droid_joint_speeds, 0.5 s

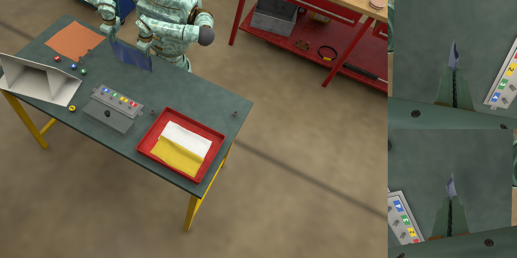R joints 129 36 -96 114 150 -109 22, 423 -123 1047, -1 1 -100, -100 -1 1, 2. L joints 133 30 -101 111 150 -103 22, 423 93 1048, -2 0 -100, 100 2 -2, 2. Torso joints 246. Base. Camera 1399 773 2271, -49 -18 -85, -47 88 9

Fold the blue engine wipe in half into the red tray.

[0.00, 0.00, 0.00, 0.00, 0.00, 0.00, 0.00, 0.99, 0.00, 0.00, 0.00, 0.00, 0.00, 0.00, 0.00, 0.99, 0.000, 0.002, 0.266, 0.013]
